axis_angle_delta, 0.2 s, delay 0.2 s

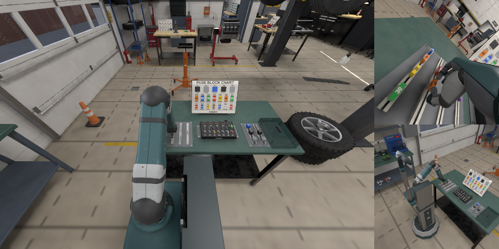R 54 -542 34, 0 0 -100, -4 -100 0, 14, tips 17 26 107, 17 66 108, 7 44 71. Base. Head -90 47. Camera -60 93 817, 0 -69 -73, -100 0 0

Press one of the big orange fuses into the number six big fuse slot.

position: 0.4 -2.2 6.1; rotation: 0.14 0.00 0.99 0.5; gripper: 0.0; thumb: 0.0 0.6 -0.2; index: 0.1 -0.7 -0.3; middle: 0.0 0.0 -0.5
base: 0.0 0.0 0.0
